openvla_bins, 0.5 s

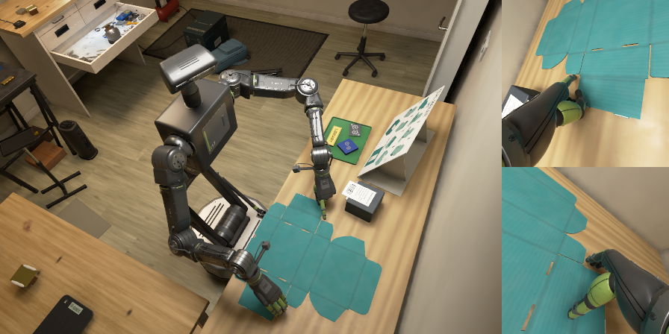R 74 460 1233, 7 57 82, 76 50 -41, 96, tips 15 -12 123, 21 106 124, 4 105 126, -13 107 122, -28 104 102. L 289 130 1468, 4 41 91, -26 -88 40, 0, tips 28 -83 88, 27 -144 96, 5 -40 64, -9 -38 58, -21 -38 54. Base. Camera 2138, -11 -60 -79

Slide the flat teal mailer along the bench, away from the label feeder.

128 127 128 128 128 128 255 128 128 128 128 128 128 128 129 128 128 128 128 128 128 128 127 130 129 128 128 128 0 128 128 128 127 130 131 128 128 128 128 128 128 128 128 128 128 128 128
